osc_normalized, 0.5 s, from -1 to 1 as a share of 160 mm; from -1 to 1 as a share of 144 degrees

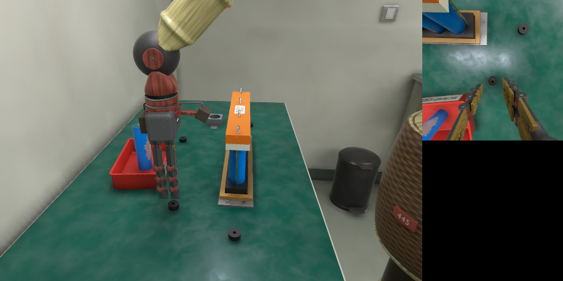R 701 -152 77, -2 -1 -100, 27 96 -1, 47. Base. Camera 725 379 444, -19 -87 -45, -98 22 -1

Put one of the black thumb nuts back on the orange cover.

[0.003, 0.004, -0.060, -0.001, -0.002, 0.017, 0.29, 0.000, 0.000, 0.000]
